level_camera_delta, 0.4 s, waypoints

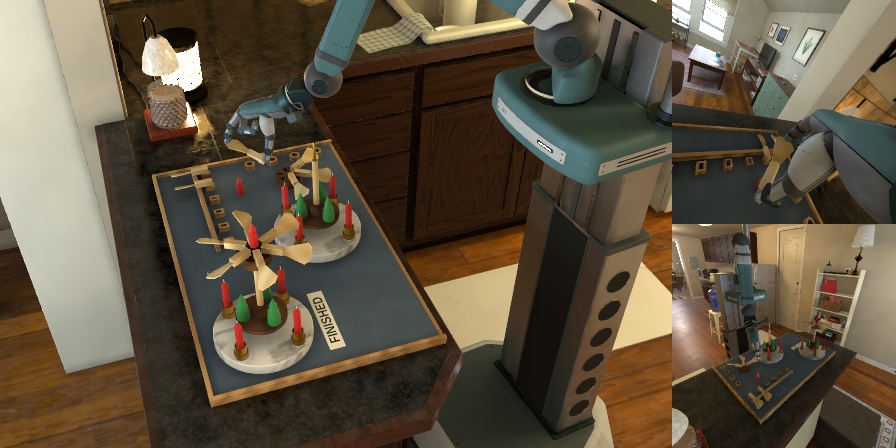R -202 939 1363, -29 95 -13, -89 -22 40, 55, tips 15 -1 125, 15 94 126, 6 45 63. Base. Camera 2008, -1 65 76, 100 1 0

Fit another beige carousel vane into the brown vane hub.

R531515567471539507484t500516501i501484501m500500500 B500500500
